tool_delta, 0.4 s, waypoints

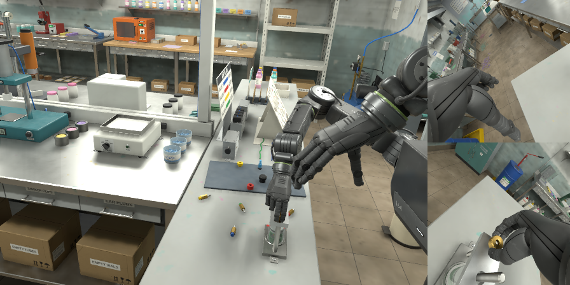R 219 576 800, 0 100 2, -29 2 -96, 18, tips 12 25 104, 20 56 105, 5 56 105, -8 34 52, -17 33 47. L 192 263 466, 0 100 0, 100 0 -3, 81, tips 13 10 103, 18 -89 104, 3 -90 105, -11 -90 102, -24 -88 86. Base. Camera 719, 2 41 91, 100 -5 0

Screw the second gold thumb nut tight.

R500501499499502602485t501509498i499493498m500494498r500500497l500500497 L499499501 B500500500
